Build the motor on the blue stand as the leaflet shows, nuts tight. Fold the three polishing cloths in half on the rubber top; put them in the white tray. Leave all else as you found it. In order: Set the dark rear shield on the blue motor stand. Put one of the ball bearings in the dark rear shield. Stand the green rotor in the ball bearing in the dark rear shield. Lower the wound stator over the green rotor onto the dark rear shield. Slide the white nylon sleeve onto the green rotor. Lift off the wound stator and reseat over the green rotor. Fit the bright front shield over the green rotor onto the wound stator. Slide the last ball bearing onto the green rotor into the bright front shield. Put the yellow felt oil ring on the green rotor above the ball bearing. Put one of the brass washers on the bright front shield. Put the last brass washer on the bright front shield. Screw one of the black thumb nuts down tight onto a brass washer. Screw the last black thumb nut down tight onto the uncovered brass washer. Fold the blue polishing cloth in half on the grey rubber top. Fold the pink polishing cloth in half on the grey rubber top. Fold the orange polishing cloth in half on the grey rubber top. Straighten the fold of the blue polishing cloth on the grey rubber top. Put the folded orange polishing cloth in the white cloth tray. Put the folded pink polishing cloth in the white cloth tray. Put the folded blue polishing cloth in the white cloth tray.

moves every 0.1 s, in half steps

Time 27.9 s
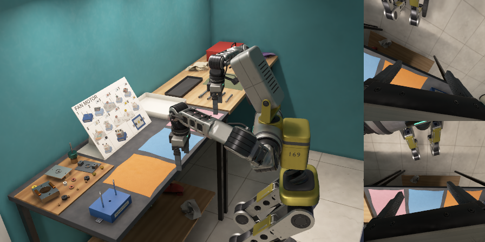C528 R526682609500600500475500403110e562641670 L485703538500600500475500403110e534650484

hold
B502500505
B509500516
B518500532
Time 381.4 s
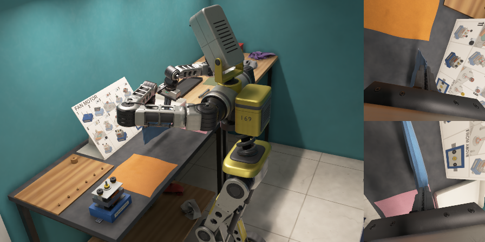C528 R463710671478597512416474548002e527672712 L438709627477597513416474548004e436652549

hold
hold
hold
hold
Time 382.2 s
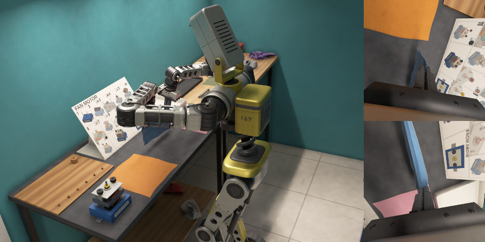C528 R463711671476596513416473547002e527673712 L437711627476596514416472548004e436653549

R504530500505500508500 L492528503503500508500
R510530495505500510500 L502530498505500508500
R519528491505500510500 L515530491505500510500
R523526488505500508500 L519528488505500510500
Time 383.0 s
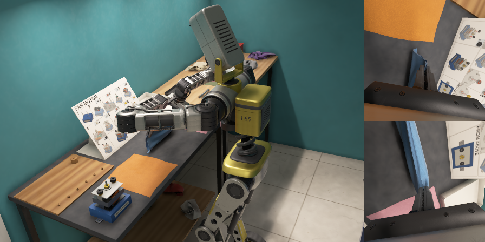C528 R469723667463591520421458545002e533680714 L442723624464591521421459545004e435659547

R523526488505500506500 L521526488505500508500e500512502
R523526488505500508500e506508498 L519526488505498508500e500516502
R523526488505500508500e510518499 L519526488503498508500
R521526490505500508500 L521526488503500508500
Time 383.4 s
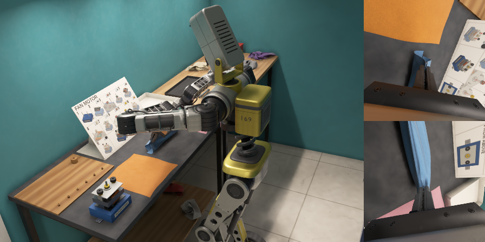C528 R474728664458588524424452543002e535683713 L446728622458588524423452543004e435662548

R521526490505500508500 L521526488505500508500
R523524488505500508500 L521526488505500508500
R523524488505500508500 L521526488503500508500
R523524488505500508500 L521526486503500508500
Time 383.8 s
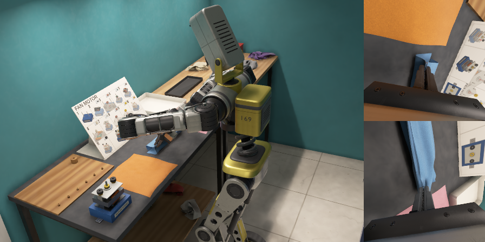C528 R479734662452584527427445541002e537688712 L451734619453584527427446541004e436668549

R523524488503500506500 L521524488505500508500
R521522490503500506500 L519520488503500508500
R519518491503502506500 L517516489502500506500
R515512491504502504500e488500497 L515512491502500504500
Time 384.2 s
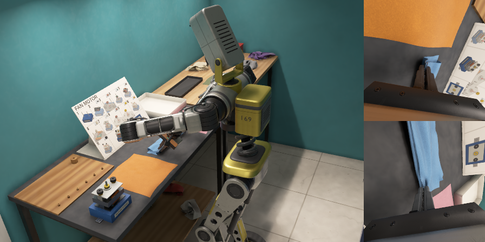C528 R483738659448580529430440540002e538693711 L455738617448580529430441540004e436673550

R513508493504500502500e476480500 L513508491502500504500
R508504497502500502500e478476502 L508506495
R506504498e484482501 L504504496500500502500
R504502498500500500500e490490499
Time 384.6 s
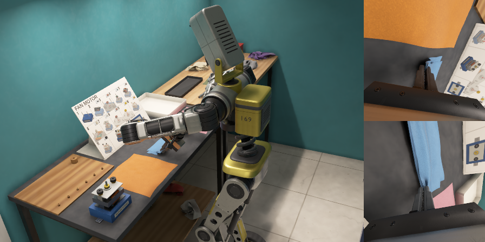C528 R485740658446579530432438539002e534689711 L457740616447579530431439539004e437675551

hold
hold
hold
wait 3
R502500500500500498510 L502498498500500498506
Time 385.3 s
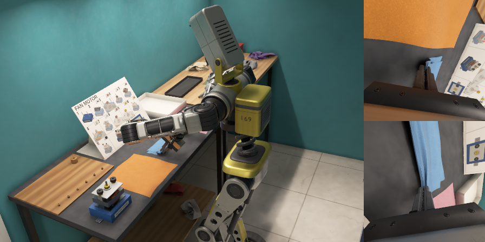C528 R486740658447579530431439539004e533688711 L457740616447579530431439539004e437675551

R504498498498500496519 L504496496498500496518
R506494497497500494500 L508494497497500494500
R508492495495500492500 L510494497495500492500
R508490495493500487500 L508492495493500487500
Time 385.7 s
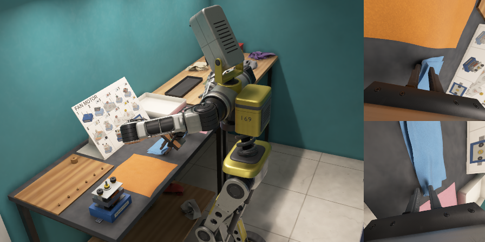C528 R487739657451583527428444541021e533687711 L459739615452583528428444541022e437674551

R510490495491500485503 L509490493491500485503
R513488493491500483500 L512486495491500483500
R513486493491500483500 L515486493489500483500
R511484493490500481500 L511486493489500483500
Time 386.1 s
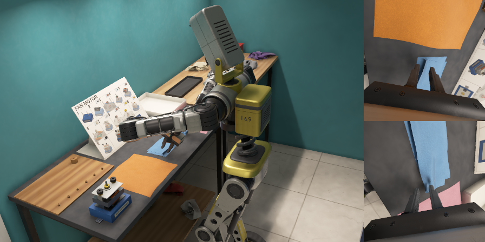C528 R490736656462590522422456544024e533684712 L462736613462590521422457545025e436670549

R508484495490500481500 L508484495490500481500
R500482500490500481500 L502482500490500481500
R494480503490500481503 L496480504490500481503
R490478505490500481500 L494478503490500481500
